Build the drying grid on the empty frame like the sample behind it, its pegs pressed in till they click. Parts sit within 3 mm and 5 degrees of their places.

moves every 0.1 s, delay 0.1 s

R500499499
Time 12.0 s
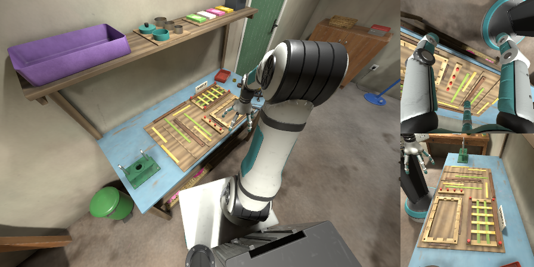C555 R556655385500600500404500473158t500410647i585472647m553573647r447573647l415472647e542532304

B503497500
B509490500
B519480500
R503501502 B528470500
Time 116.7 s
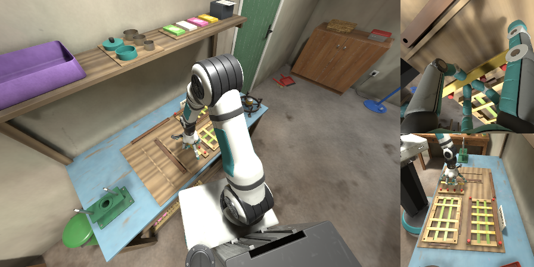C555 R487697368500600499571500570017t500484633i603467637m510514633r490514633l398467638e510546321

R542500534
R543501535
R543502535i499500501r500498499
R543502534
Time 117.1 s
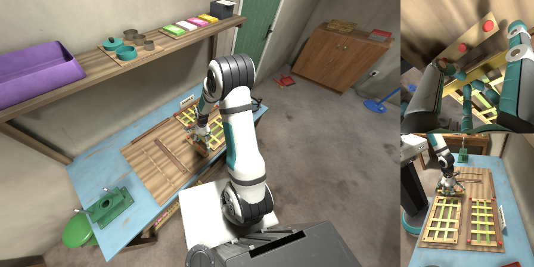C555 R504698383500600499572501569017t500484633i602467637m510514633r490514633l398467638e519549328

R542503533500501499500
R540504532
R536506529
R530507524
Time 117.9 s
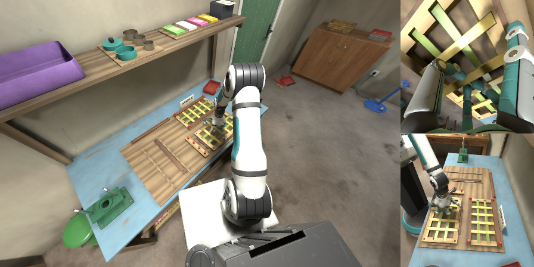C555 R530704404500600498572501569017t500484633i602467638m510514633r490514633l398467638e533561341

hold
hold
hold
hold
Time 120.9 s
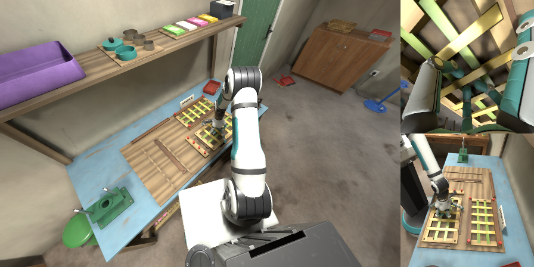C555 R531710405501600499572500570030t500477633i613464629m513519632r486518633l389464631e533565344

R497484499501499500500t500496500m503503501r498504500
R491481499501497500500m502503500
R477481500500491501500
R461485501500485501500
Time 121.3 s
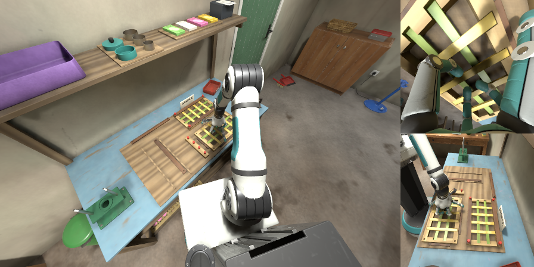C555 R529704405501600500571500571036t500474633i613464629m515521633r485521633l389464631e532561341

R448489502501481501500
R441492501501479501500
R439494501501478502500
R439495501502477502500
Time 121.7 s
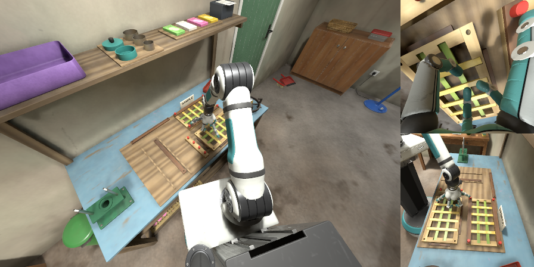C555 R509699405500600500550500587038t500473633i613464629m515522632r484522633l389464631e523560339

R440496501502477501500
R439497501502478501500
R439498501502478501500
R440499501502478501500
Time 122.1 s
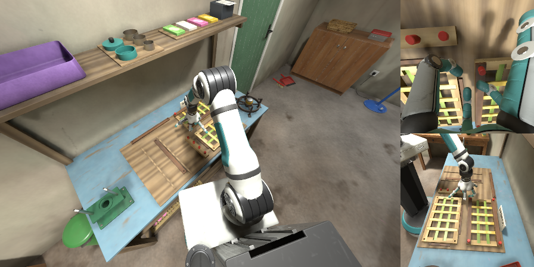C555 R483698406498600502519498598038t500473633i613464629m515522632r484522633l389464631e510563338

R440499502502477501500
R440501501502477501500
R439502501502478501500
R440502501502478501500
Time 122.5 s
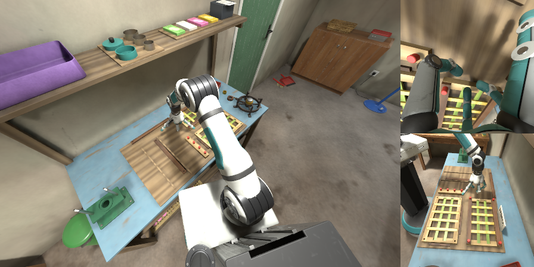C555 R456698407497600504485495599038t500473633i613464629m515522632r484522633l389464631e498570337

R440503501503478501500
R441504501503478501500
R445505501503479501500
R450506501502481501500
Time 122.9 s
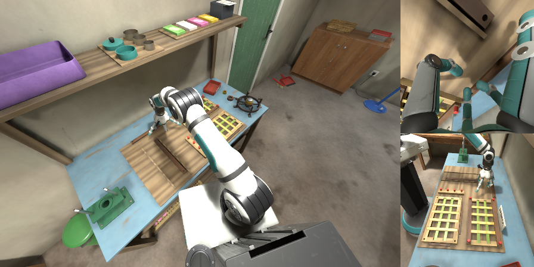C555 R430700408495600506454492589038t500473633i613464629m515522632r484522633l389464631e487582336

R458507501502484501500
R466507501502487501500
R475507500502491500500
R483507500501494500500
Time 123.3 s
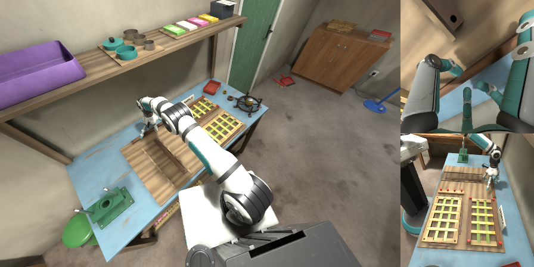C555 R411703408493600507434490574038t500473633i613464629m515522632r484522633l389464631e479598335

R491505499501496501500
hold
hold
hold
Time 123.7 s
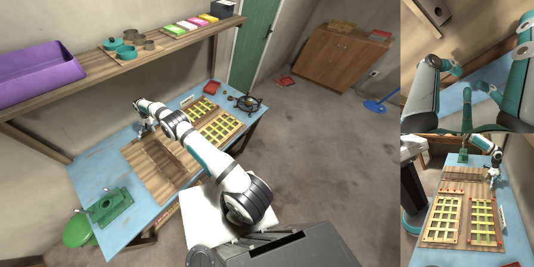C555 R406706408492599508429489570038t500473633i613464629m515522632r484522633l389464631e477605334

hold
hold
R501507500500501500500
R501516501
R501519500501501501500
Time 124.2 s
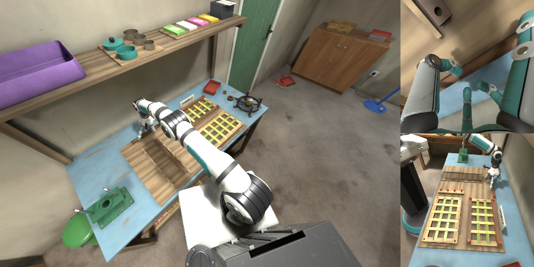C555 R406707409492599508430489570038t500473633i613464629m515522632r484522633l389464631e477607335

R501514500501501501500
R503507497499501499500
R507503493497500497500
R509499491497500497500
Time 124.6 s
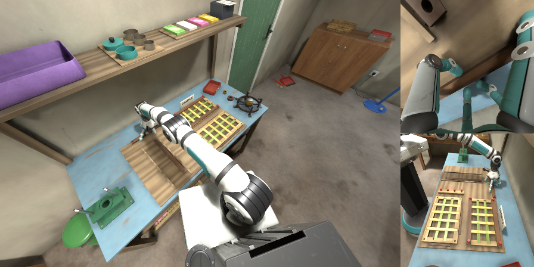C555 R406714409493599508431489571038t500473633i613464629m515522632r484522633l389464631e476613335

R510499490496500496500
R510500490496500496500m501500500r500499499
R509502491496500497500
R507501494498500498500
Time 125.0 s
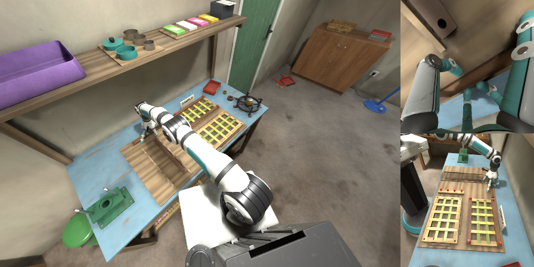C555 R410714405498600502430497572038t500473633i613464629m516522633r484522633l389464631e476613335

R504500497499500499500
hold
Rt500501500m499499500r501499500
Rt500504500m497496500r503496500
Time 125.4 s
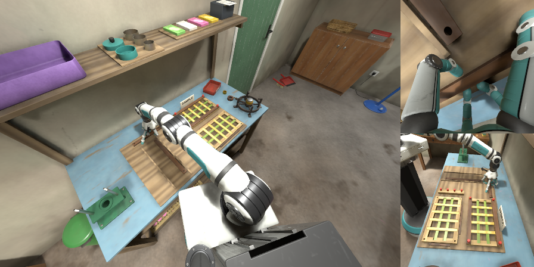C555 R411714404500600500430500572038t500474632i613464629m516522632r484522632l389464631e476613335

hold
Rt500504500m497496500r503496500
Rt500504500m497496500r503496500
Rt500504500m497496500r503496500
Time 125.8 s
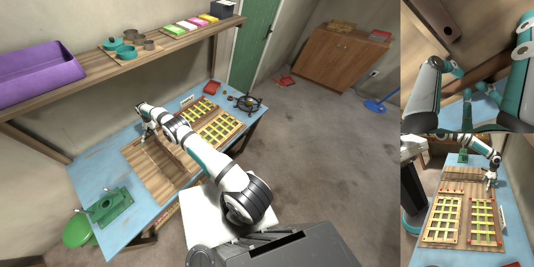C555 R411714404500600500430500572030t500478632i613464629m514519632r487519632l389464631e476613335

Rt500500499m500499499r501499499l499500499
Rt500502497i498500502m498497497r502497497l501500500
Rt500505496i495501504m497496496r503495496l504501503
Rt500506496i494502505l505502505
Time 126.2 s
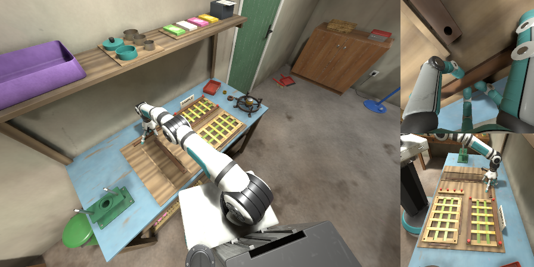C555 R411714404500600500430500572027t500478632i613464629m513518632r488518632l390464632e476613335

R502498498i494502505m497495497l506502505
R501495498i494502505l506502505
R501491499i494502505r503494497l507502505
R501487500i494502504
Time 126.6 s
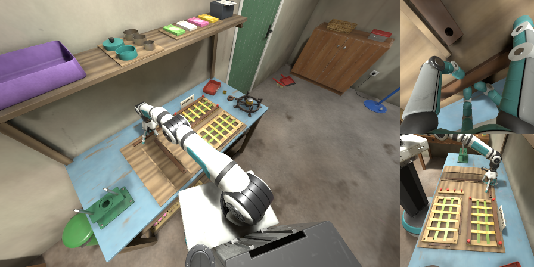C555 R411714404500600500430500572026t500479631i607466634m512518632r488518632l394466635e476613335

R501484500i494502504l504501502
R502484499i493502504m498495497r502494496l505501503
R502485499i493502504l506502504
R502490499i493502504l506502504
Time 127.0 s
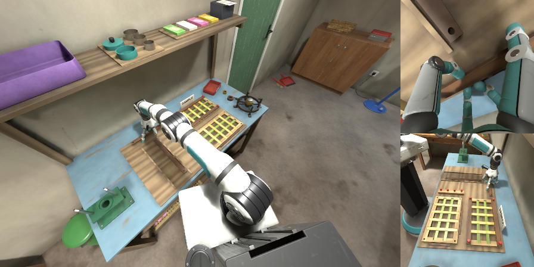C555 R411709404500600500430500572026t500479631i599468639m512518632r488517633l401468640e477608335

hold
Ri495501503l502500501
R501499499
R502497499
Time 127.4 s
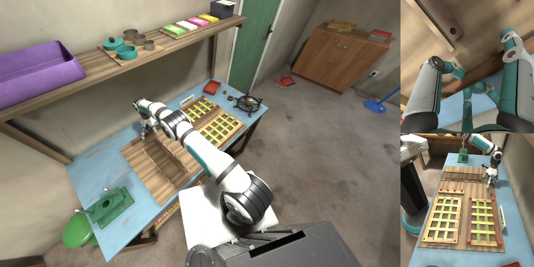C555 R411707404500600500430500572026t500479632i592470643m512517632r488517632l407470644e477606335

R509492498
R519486498
R532483498
R543483496i499501500m499494497l500501500
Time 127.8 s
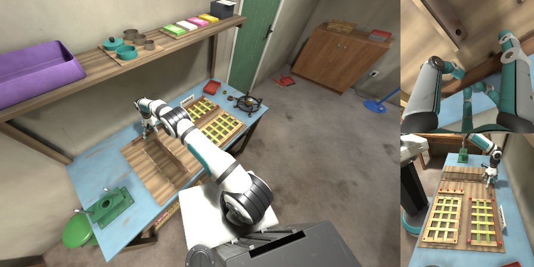C555 R415704404500600500430500572026t500479632i590470645m512517632r488517632l407469644e478599335

R552485496
R556487496
R557489495500500499500
R557490495t500506497r501493496l501500500
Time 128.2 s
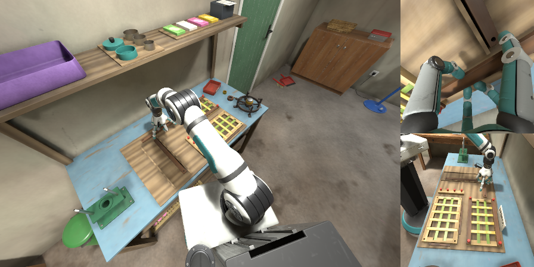C555 R435698402499600500430499572026t500479632i589471645m512517632r488517632l407470644e488579335

R557492495
R558493496
R558494496l503501501
R557495496
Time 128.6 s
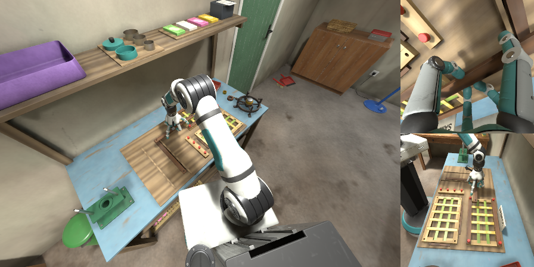C555 R459695401500600501430500572026t500479632i589471645m512517632r488517632l408470644e499566334

R557496496
R558497495
R558498495500500499500
R557499496m500494498
